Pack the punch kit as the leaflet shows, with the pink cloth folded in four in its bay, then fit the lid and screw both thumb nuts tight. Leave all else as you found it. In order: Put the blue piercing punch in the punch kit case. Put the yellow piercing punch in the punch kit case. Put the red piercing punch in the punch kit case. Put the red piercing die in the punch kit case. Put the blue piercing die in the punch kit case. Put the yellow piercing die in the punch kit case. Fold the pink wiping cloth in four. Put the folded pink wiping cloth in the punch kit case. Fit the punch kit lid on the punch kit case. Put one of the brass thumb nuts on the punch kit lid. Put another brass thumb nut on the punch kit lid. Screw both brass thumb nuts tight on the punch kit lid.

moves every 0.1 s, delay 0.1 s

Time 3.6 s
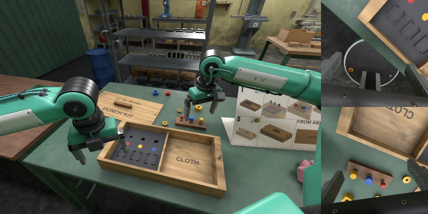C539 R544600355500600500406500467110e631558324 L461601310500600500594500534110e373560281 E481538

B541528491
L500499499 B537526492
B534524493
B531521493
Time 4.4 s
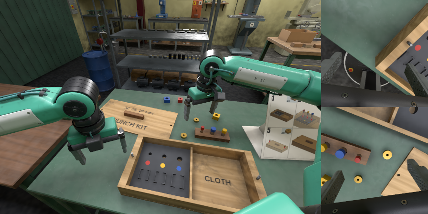C538 R544600355500600500406500467110e630558324 L460601310500600500594500534110e373560281 E481538

B511508498
B507505499
hold
hold
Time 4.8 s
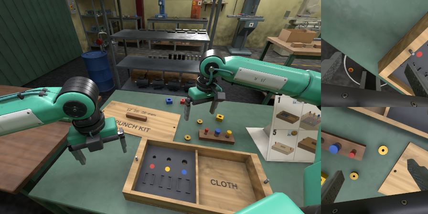C538 R544600355500600500406500467110e630558324 L461601310500600500594500534110e373560281 E481538

hold
hold
hold
hold
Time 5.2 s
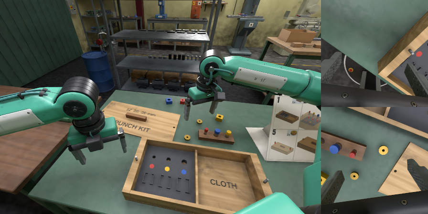C538 R544600355500600500406500467110e630558324 L460601310500600501594500534110e373560282 E481538

hold
E499500
E486506
E459518
E430530
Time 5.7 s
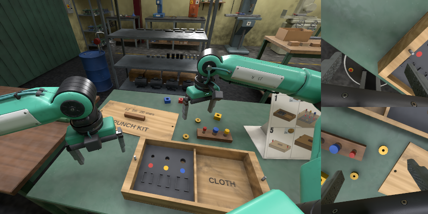C539 R540600357500600500407500464110e627558328 L458601309500600501593500536110e371560278 E479539

E415537
E421534
E448523
hold
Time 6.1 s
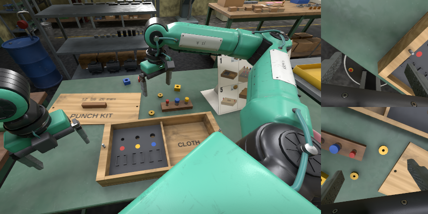C548 R492597362500600500425500434110e584554366 L433598288500600501574500567110e362556229 E458548

hold
hold
hold
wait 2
R503501500500507500486
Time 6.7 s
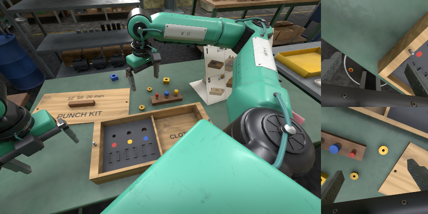C549 R488596362500600500427500431110e579554369 L431597286500600501572500569110e362556225 E456549

R508503502500515500472
R515506505500526500500
R520509508500535500460
R523511509500541500460
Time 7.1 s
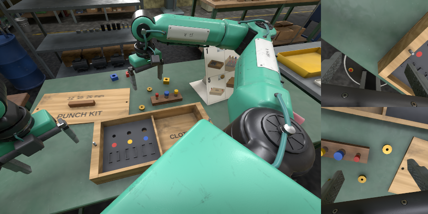C549 R492598363500600500414500450110e583555367 L431597286500600501572500569110e362556225 E456549

R523511509500543499460
R523511510500544499469
R523511510501544500480e521502488
R523511509501543500500
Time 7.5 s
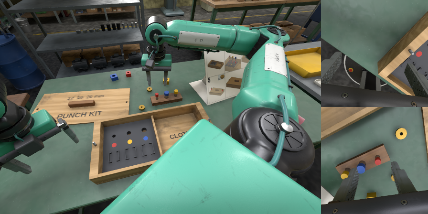C549 R503604369500600500402500520046e596558361 L431597286500600501572500569110e362556225 E456549

R522510508500540500500
R517508507500532500500
R511504504500521500500
R506501501500511499500
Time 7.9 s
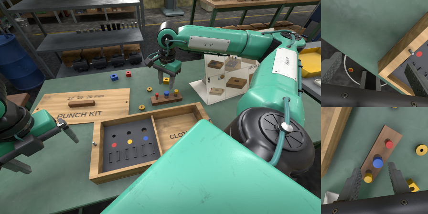C549 R511609373500600500426500568046e603560357 L430597286500600501572500569110e362556225 E456549

hold
hold
hold
hold
hold
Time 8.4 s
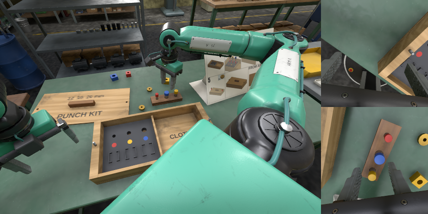C549 R512609373501600500431501572046e603560357 L430597286500600501572500569110e362556225 E456549

R500498497
hold
hold
hold
R499504501
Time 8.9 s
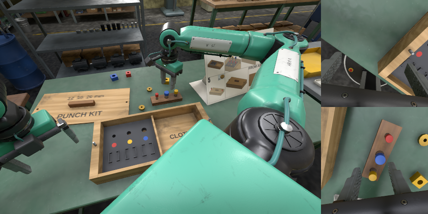C549 R512609372501600500430501572046e603560357 L430597286500600501572500569110e362556225 E456549

R499510503500500501500
R499517505
R499522507
R499524504
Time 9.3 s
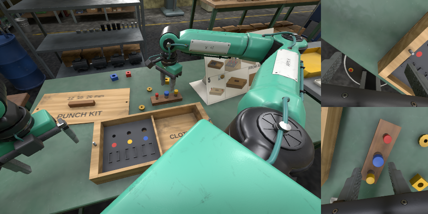C549 R512615375500600500430500572046e603561357 L430597286500600501572500569110e362556225 E456549

R500523502
R500520500
R500516499
R500508498
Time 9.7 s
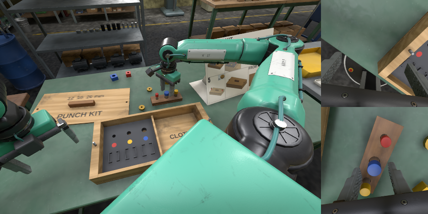C549 R512625376500600500430500572046e602563357 L430597286500600501572500569110e362556225 E456549

R500502498
hold
hold
R500499499501500500460
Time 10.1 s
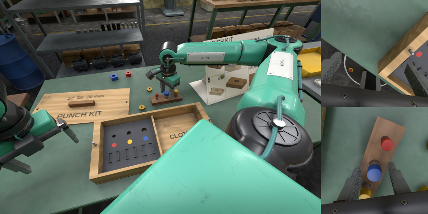C549 R512627376500600500430500572046e602563357 L430597286500600501572500569110e362556225 E456549

R500499499501500500460
R500499499500500500462
hold
hold
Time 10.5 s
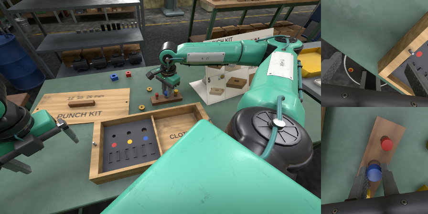C549 R512627376500600500430500572023e602563357 L430597286500600501572500569110e362556225 E456549

hold
R500492498
R500484498
R500473498
R499465496
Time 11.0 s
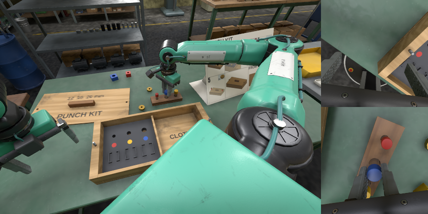C549 R512622376500600500430500572023e603562357 L430597286500600501572500569110e362556225 E456549

R494465487
R489471475e491491506 Le500502500
R483480461
R478486449
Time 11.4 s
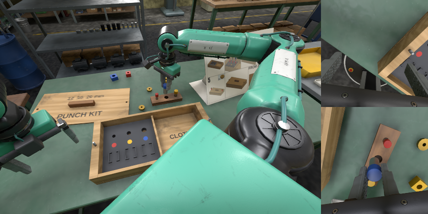C549 R509610370500600500430500572023e601560358 L430597286500600501572500569110e362556225 E456549

R475492443
R475495442
R474497440e457493520
R475499441e450489519
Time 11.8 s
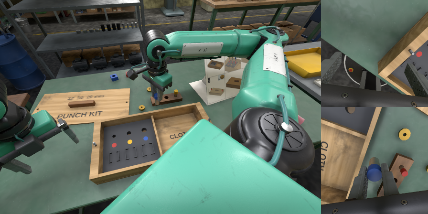C549 R497606344500600501431499572023e584557367 L430597286500600500572500569110e362557225 E456549

R478504448
R482510457499500500500
R489517473
R494522486
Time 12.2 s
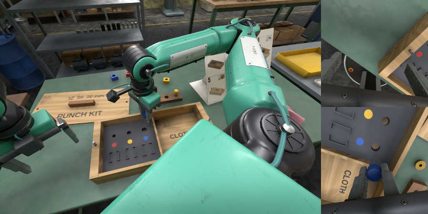C549 R489609324500600501430500572023e566556373 L431597286500600501572500569110e362556225 E456549

R498519494
R500513497
hold
hold
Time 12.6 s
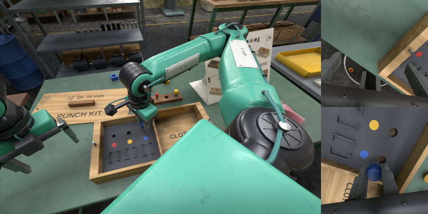C549 R488617322500600500431500572023e564559373 L431597286500600501572500569110e362556225 E456549

R500499499
hold
R500499500
R500500501
R499501503
